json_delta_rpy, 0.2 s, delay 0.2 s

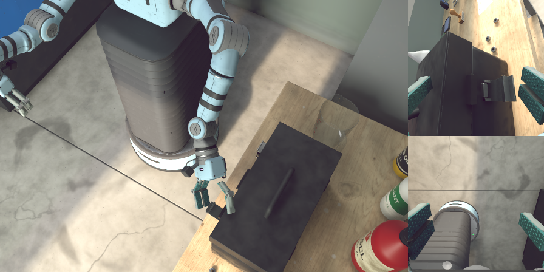R 553 -212 75, 0 0 -100, 0 -100 0, 120. L 543 566 137, 63 57 -52, -2 -66 -75, 120. Camera 840 708 1206, -39 -24 -89, -51 86 0

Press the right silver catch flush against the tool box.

{"left": {"position": {"x": 0.4, "y": 9.7, "z": 15.9}, "rotation": {"roll": -3.7, "pitch": 1.7, "yaw": 1.5}, "grip": 0.99}}
